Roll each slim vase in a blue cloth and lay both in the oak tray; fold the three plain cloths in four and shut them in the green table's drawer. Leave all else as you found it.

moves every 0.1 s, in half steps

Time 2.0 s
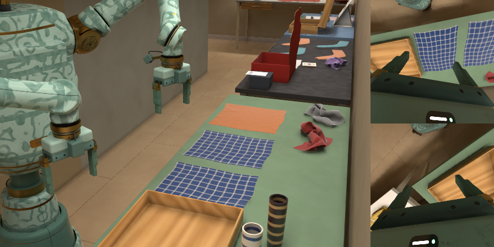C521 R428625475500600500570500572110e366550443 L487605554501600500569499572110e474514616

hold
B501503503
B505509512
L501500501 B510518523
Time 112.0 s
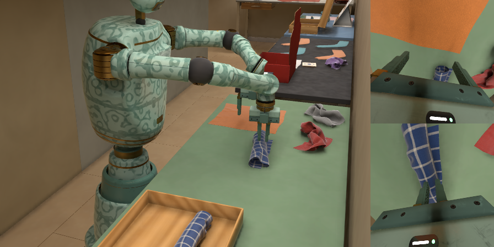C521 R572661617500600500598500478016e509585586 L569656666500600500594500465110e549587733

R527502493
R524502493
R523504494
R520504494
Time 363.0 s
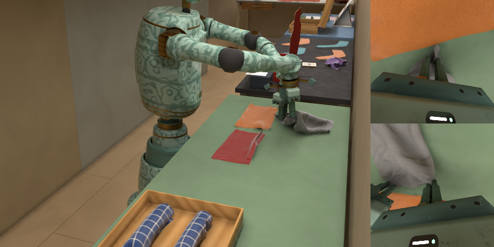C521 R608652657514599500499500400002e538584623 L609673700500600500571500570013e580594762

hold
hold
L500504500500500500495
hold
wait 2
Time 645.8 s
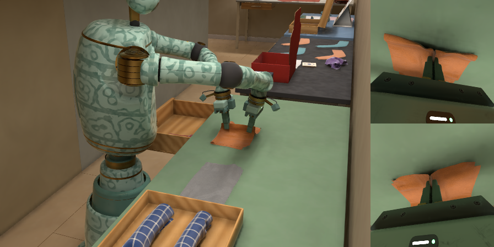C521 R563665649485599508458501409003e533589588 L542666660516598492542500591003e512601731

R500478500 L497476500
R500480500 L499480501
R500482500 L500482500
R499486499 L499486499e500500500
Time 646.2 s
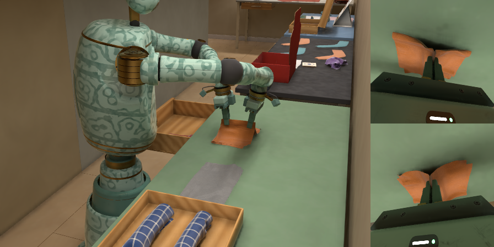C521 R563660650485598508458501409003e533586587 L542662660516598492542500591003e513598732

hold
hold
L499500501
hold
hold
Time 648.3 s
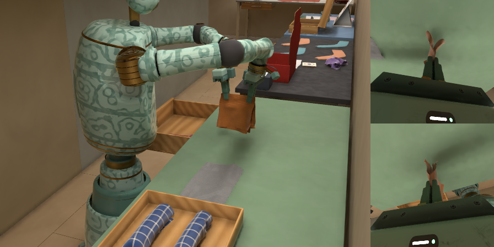C521 R560632648485599509449500414003e532569582 L540633660515598491551500586003e514580734

R489488489500520500500 L496490504500520500500
R487490487500524500500 L497490506501524501500
R484492487500528500500 L497492506501528501500
R482492487500532500500 L497492508500530500500
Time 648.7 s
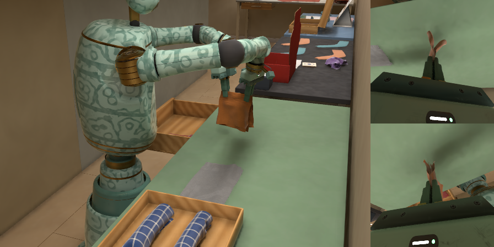C521 R557630646487598512434500425003e532568576 L540632661513598489566500575003e513581736

R482492487500532500500 L499494507500530500500
R482494487500532500500 L499496507500532500500
R482496490500530500500 L499496504500530500500
R482498490500528500500 L499498504500528500500
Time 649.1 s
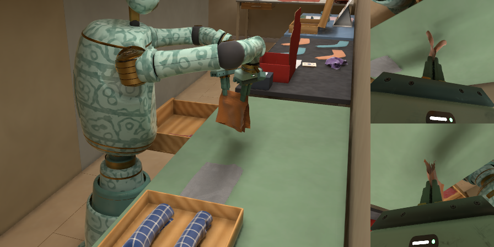C521 R554629643490599514418500442003e531568570 L540631662510598486581500558003e512583738

R480498492500528500500 L499500504500528500500e499518501
R477498494500528500500 L500498503500528500500
R476498493500530500500 L500498503500530500500
R476498493501530501500 L500498503500532500500
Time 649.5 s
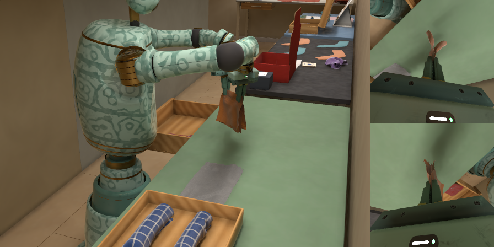C521 R549629642494599516408501461003e530568565 L540631663507598484592500539003e512586739

R476500496501530501500 L500500503500530500500
R476500496499528501500e496494487 L501500501501528499500
R477500497499526501500 L501500501501526499500
R480498497500524500500 L499498501500524500500
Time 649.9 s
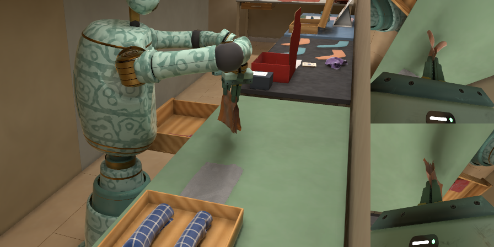C521 R545629641497599517402500481003e529568562 L540631664503599483598500519003e512588738

R483498497501520501500 L499498501500520500500
R486498497501516501500 L500498503500514500500
L500500500500508500500
hold
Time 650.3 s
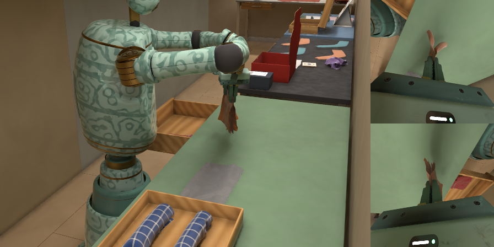C521 R543629640498598518400500490003e529568560 L540631664502598483600500510003e512589738

R499500499
hold
hold
hold
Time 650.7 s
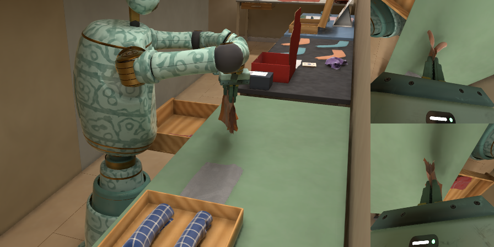C521 R543630640498598517401500490003e529568560 L540631664502598483600500510003e512589738

hold
hold
R500498500499502499500
hold
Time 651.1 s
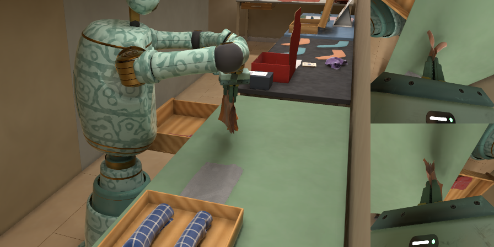C521 R543629640499599517400500491003e529568560 L540631664502598483600500510003e512589738

R499500501500500500500
hold
hold
hold
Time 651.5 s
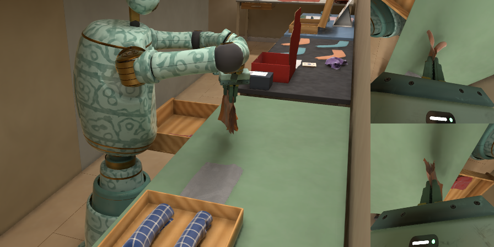C521 R543630640498599517400500490003e529568560 L540631664502598483600500510003e512589738

hold
R499498499
hold
B498501499
B492505496
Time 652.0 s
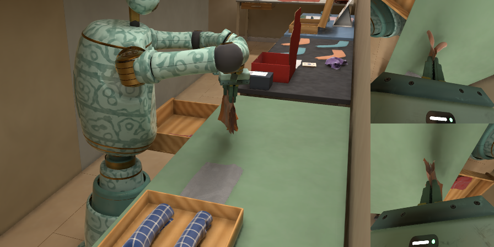C521 R542630640498598517400500491003e528568560 L540631664501599483600500510003e511589738

B484511492
L494496503 B476516488
B468521485
B462525481
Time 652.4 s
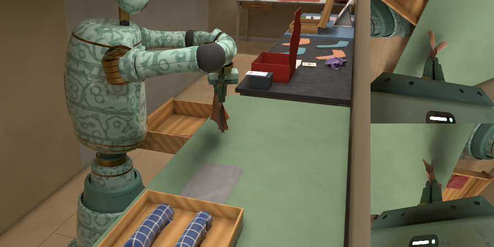C521 R530630642499598517400500494003e515568562 L529631666501598483600500506003e504589741

B457529479
B453532477
B452533476
B452533476
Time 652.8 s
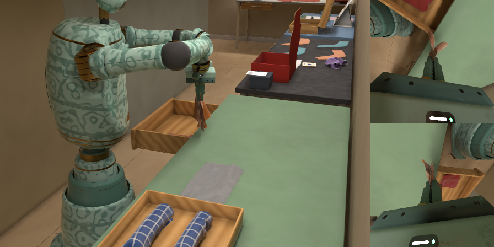C521 R509629647500599517400500501003e490568568 L509631671500598483600500499003e490589747

B453531477
B456529478
B461526480
B467522483
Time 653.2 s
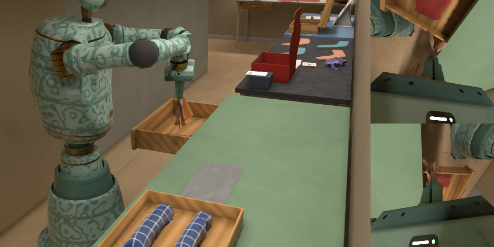C521 R489629652502599517400500508003e465568575 L491631676499598483600500493003e477589753

B473518487
B481512491
B490506496
B497504498
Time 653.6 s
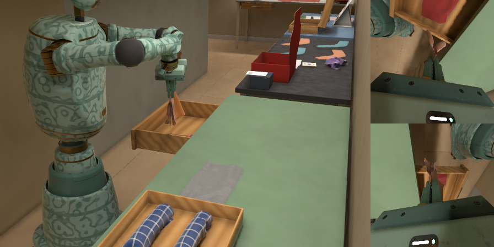C521 R482629655502599517400500510003e453568579 L485631679499598483600500490003e471589757

B501508498
B502515495
B501523492
B501531490
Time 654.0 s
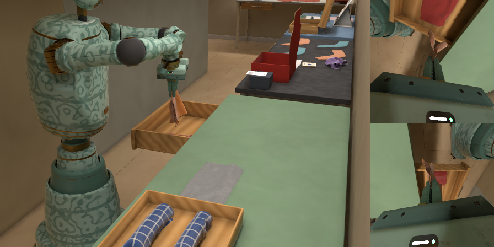C521 R483629660502598517401500512003e453568583 L486631684498599483599500489003e473589761

B502539487
B503546485
B503551483
B503555481
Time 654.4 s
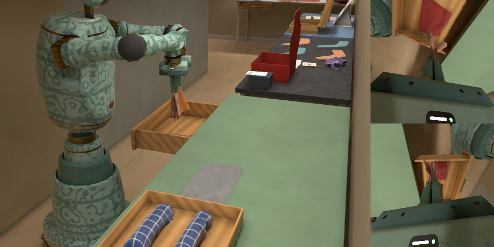C521 R486630675503598517401500516003e452568599 L490631699497598483599500484003e480589775

B504560480
B504563479
B504565479
B504566478
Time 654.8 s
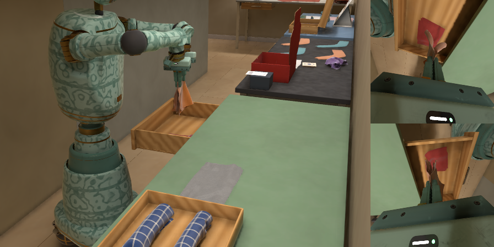C521 R489630692504599517402500522003e451568620 L494631715496598483598500479003e490589795

B504566478
B504565478
B504563479
B504560480
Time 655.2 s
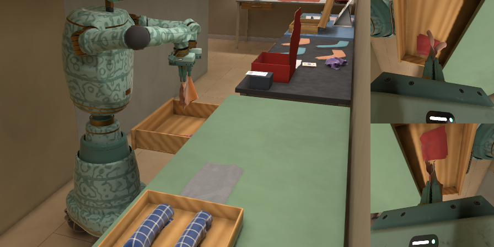C521 R495629714505599516404500529003e452568643 L502631737495598483596500472003e502589814

B503554482
B503549484
B502543486
B502537488
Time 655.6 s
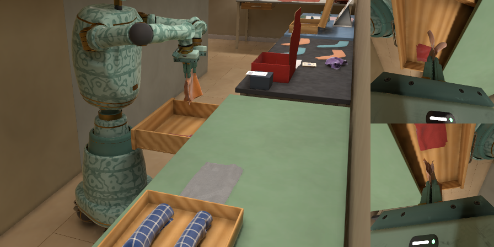C521 R500629729506599516406500533003e454568660 L508631751494598484594500467003e512589829

B502530490
B501521493
B500513496
hold
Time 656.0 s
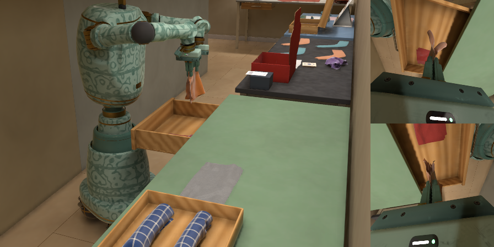C521 R502629734506599516406500535003e455568668 L511631757494598484594500465003e517589836

hold
hold
hold
hold
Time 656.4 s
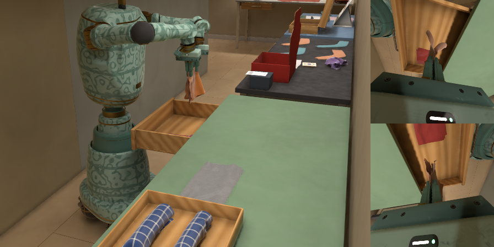C521 R502629734506599516406500535003e455568668 L510631756494598484594500465003e517589836

hold
hold
hold
hold
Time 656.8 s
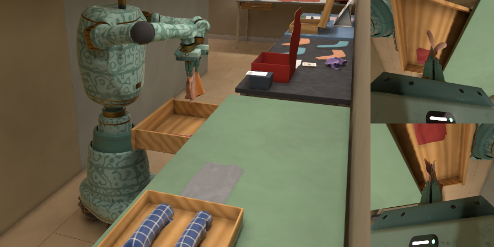C521 R502629734506599516406500535003e455568668 L510631756494598484594500465003e517589836

hold
hold
hold
hold
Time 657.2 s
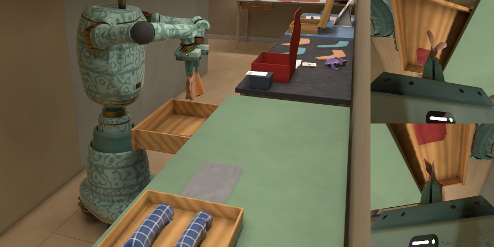C521 R502629734506599516406500535003e455568668 L510631756494598484594500465003e517589836

R484510513501500501500 L484510513500500503500
R469522526501500504500 L469522526501500504500
R458530537501500507500 L458530537503500506500
R452534543503498508500 L455534543503500508500
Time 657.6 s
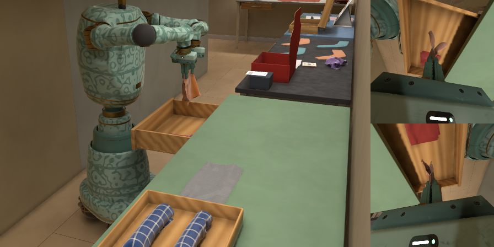C521 R495635740502599517406496535003e456570669 L504636762491598485594503466003e517591840

R449538545504498510500 L449538545504500510500
R448540544504500510500 L448542544504498510500
R451540538504500510500 L451542538504500510500
R453542533504498510500 L453540533503500511500
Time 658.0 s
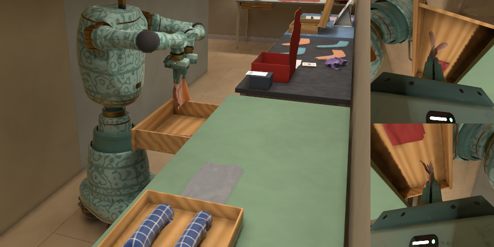C521 R485644748495598520407489534003e459577672 L493645771484598487593511466003e515597847

R460542523504498510500 L460540523504500510500
R466540514503500508500 L466540514503500508500
R470542510504500507500 L470542510503500508500
R470544510503500508500 L473544510503500508500e487540504
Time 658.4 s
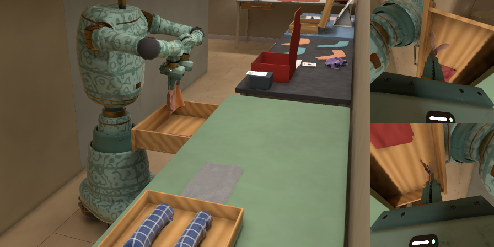C521 R478653751489597522407482533003e460584672 L486654774477597489593518467003e513603850

R473544510504500510500 L475544509503500508500
R477544509503500508500 L476542510503500508500
R479542507503500508500e499526504 L479540507503500508500
R479538507503500508500e499522504 L482538507503500508500
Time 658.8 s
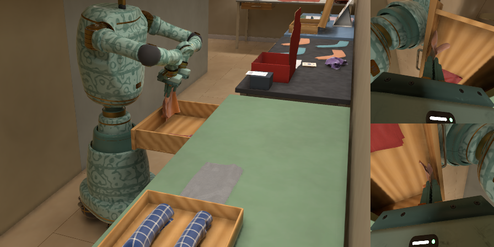C521 R473662753482595524409475532003e460591673 L481663776471595492591525467003e510611851

R483530506 L484530504503500506500
R489524503501500504500 L487524504501500504500
R493512501 L493512501
L497504503
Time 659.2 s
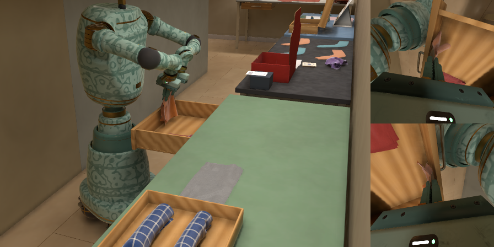C521 R471667754480595525409472532003e460595674 L479668776469595493590527467003e508614851

R499498501
hold
hold
hold
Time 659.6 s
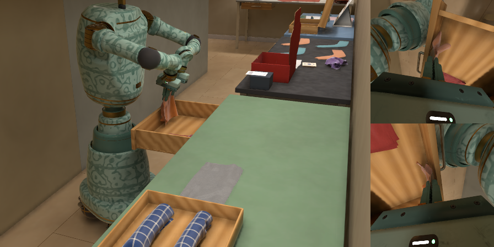C521 R471667754480595525409472532003e460595674 L479668777469595493591527467003e508614851

hold
hold
hold
hold
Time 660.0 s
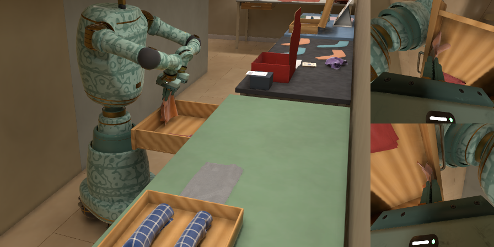C521 R471667754480595525409472532003e460595674 L479668777469595493591527467003e508614851

hold
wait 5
R501506499 L501506499
R504514499 L504514496
R506520497 L507520496
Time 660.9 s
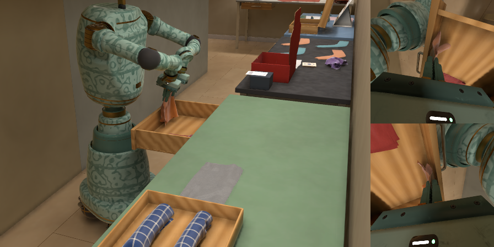C521 R472668754480595525409472532003e460596674 L480669776469595493590528467003e508615851

R507522496 L507522496
R510520496 L510520496
R513516496 L511514494
R514512494 L516510493
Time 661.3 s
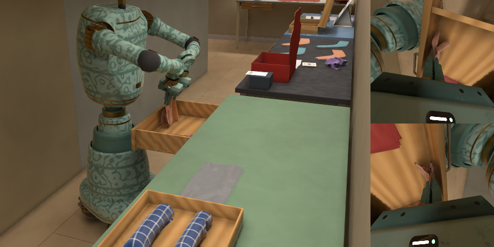C521 R474672753480595525409472532003e460598675 L482674775468595493590528467003e507617850

R518510493 L518508493
R521508493 L521508493
R523508491500502497500 L521508493
R523508491 L523510491
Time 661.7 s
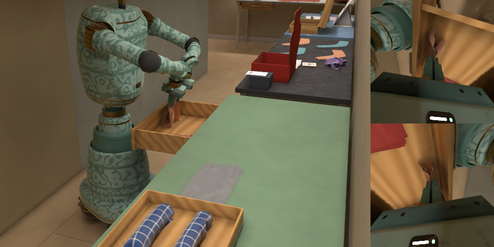C521 R478674751480595525409473532003e460599675 L486676774468595493590528467003e507618849

R524510490 L523510491
R525514491 L524512490
R527516490 L527516490500500497500
R525516489499500499500 L527516490
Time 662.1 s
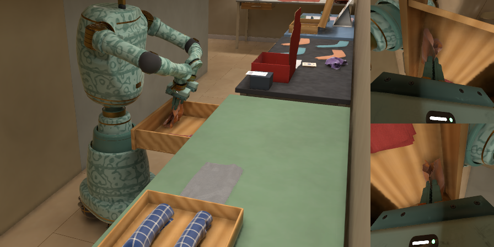C521 R484677749481595526409473533003e460600677 L492679772469595493591527467003e507619847

R524516490 L524516490
R520514494499500499500 L520512491499500499500
R516510496 L516510493
R507504496 L508504497
